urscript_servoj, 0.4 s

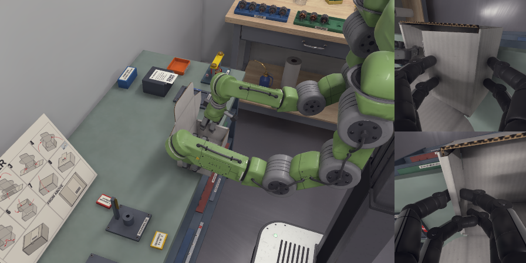R joints -17 -12 57 60 29 -119 -25, 522 -111 920, 19 -15 -97, 18 98 -11, 3, tips 18 -14 146, 18 5 144, -18 17 148, -18 17 129. L joints 1 2 38 62 83 -126 -42, 519 55 929, -2 -61 -79, 4 79 -61, 71, tips 19 45 147, 18 -42 147, -18 -41 147, -18 45 146. Torso joints 792. Base. Camera 252 901 1921, 22 -68 -70, -95 -33 2
servoj([-0.3025, -0.2162, 1.0002, 1.0427, 0.4979, -2.0709, -0.4303]) # right
rq_move(248) # right
set_thumb([0.018, -0.014, 0.146]) # right
set_index([0.018, 0.005, 0.144]) # right
set_middle([-0.018, 0.017, 0.148]) # right
set_ring([-0.018, 0.017, 0.129]) # right
servoj([0.0223, 0.0267, 0.6594, 1.0821, 1.4494, -2.1998, -0.7259]) # left
rq_move(111) # left
set_thumb([0.019, 0.045, 0.147]) # left
set_index([0.018, -0.042, 0.147]) # left
set_middle([-0.018, -0.041, 0.147]) # left
set_ring([-0.018, 0.045, 0.146]) # left
set_torso([0.792])
set_base([0.000, 0.000, 0.0000])

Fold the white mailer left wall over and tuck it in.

servoj([-0.2982, -0.2050, 0.9739, 1.0224, 0.4939, -2.0502, -0.4379]) # right
rq_move(255) # right
set_thumb([0.019, 0.007, 0.136]) # right
set_index([0.018, -0.019, 0.129]) # right
set_middle([-0.018, -0.020, 0.128]) # right
set_ring([-0.018, 0.020, 0.133]) # right
servoj([-0.1022, 0.0424, 0.6731, 1.1012, 1.2302, -2.2129, -0.6400]) # left
rq_move(141) # left
set_thumb([0.019, 0.038, 0.146]) # left
set_index([0.018, -0.034, 0.146]) # left
set_middle([-0.018, -0.032, 0.146]) # left
set_ring([-0.018, 0.034, 0.146]) # left
set_base([0.000, 0.000, -0.0003])
